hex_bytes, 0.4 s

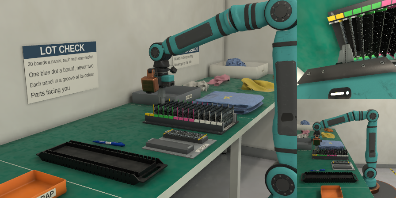R 51 322 1505, 0 100 0, 84 0 -54, 0. Camera 407, -1 20 98, 100 3 0

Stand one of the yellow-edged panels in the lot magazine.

800805802800800800E15
